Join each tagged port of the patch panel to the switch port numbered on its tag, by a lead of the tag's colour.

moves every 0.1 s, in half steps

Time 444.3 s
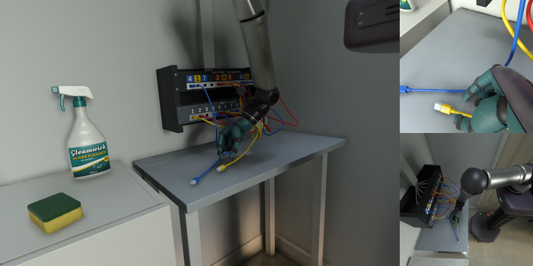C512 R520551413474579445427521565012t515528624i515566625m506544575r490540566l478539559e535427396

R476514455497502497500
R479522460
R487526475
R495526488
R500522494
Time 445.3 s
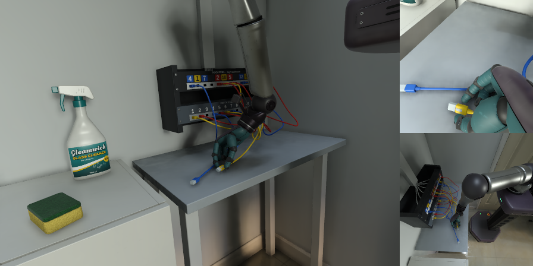C512 R516556407473579445428521566009t515529624i516562625m506544575r490540566l478539559e533430393

Ri499499501
R507508495t500504500i499498501
Rt500504500i500498501
Rt500499500i499501500
R508508494500500497500t501507498i501496498m500500499l501500499
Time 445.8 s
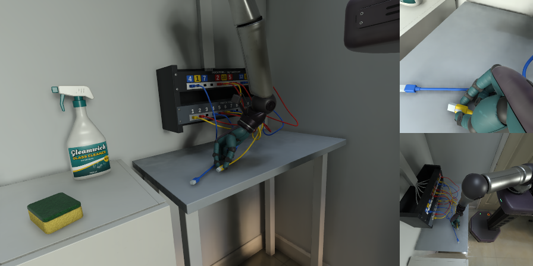C512 R516557407473579445428521566004t515532625i516558625m506544575r490540566l478539559e533430393

Rt501514495i501489495m500500497r500500497l501500497
Rt502520493i502485494
Ri502487495m500500497r500500497
R504498498m500500497r500500497l501501497
R504492501m500500497
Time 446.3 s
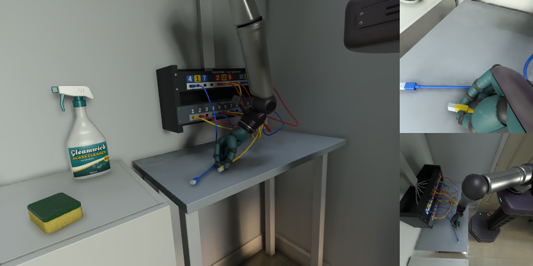C512 R516557407474579445428522566000t514535623i517554623m506544570r490540561l479539555e533431393

R504486501t504517494m500500497r500500497
R505478504t504514495i501491497m500500497r500500497l500500498
R505476504t503508498i500497499m500500497l500500498e500482494
R505476504t503506499i500498500m500500497r500501497l500500498
R503482503m500500497l500501498
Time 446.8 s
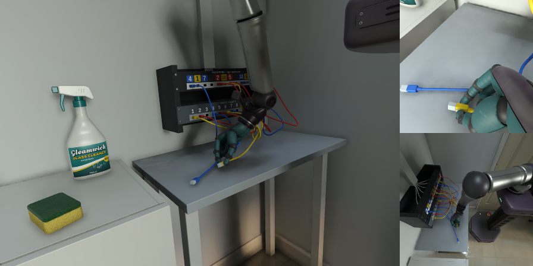C512 R517553407474579445428522566001t515535624i517557625m506544566r490541557l479540552e533428392

R503488503t502507498i500495499m500500497
Ri500493498r499501499
hold
R503498500
Rt501508498i501494498m500501499r500502499l500501500
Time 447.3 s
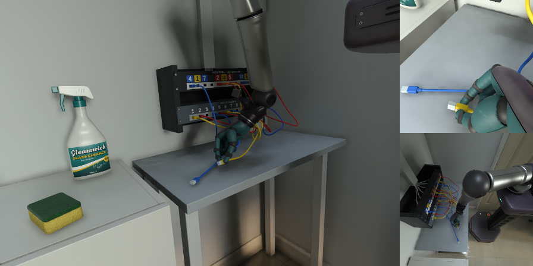C512 R517552408474579445428522566000t515535624i516556625m507544563r490542556l479541551e533427392

R503494500t501510497i501492497
R503474500t502513496i502488496r500501500
R503448500499502502500t502514496
R505424504500516506500e511434491
R510410506499530510500t502514495i502488495e515424489
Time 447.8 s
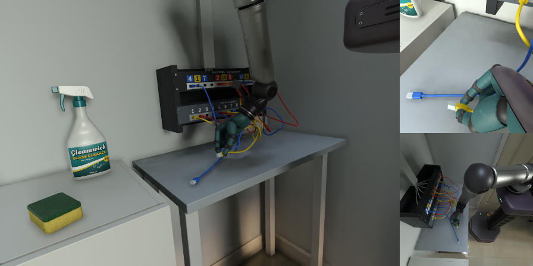C512 R517546408472579445429522567000t515536624i516556625m507545562r490543556l478542551e534421392

R514410512498542514500i502487495e516428488
R515416513497550516500
R515424513497554519500t502515495i503486495
R515428513498556520500t502514495i502488495
R515432513501558520500
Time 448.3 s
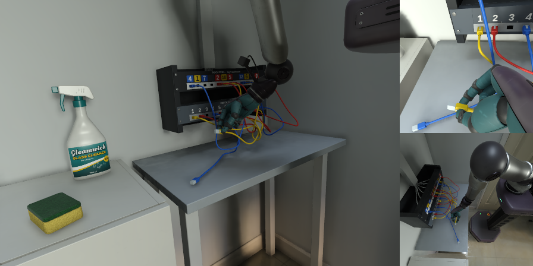C512 R518529411447574458453516587000t515536624i517556625m507545562r490543556l478542551e537407390

R514432515501560520500e508456473
R514432512504562520500t502515495i502486495
R514430512506564521500t502514495i502488495
R514430512507566522500t503517494i503484494
R512430513508566521500t503520492i503481492
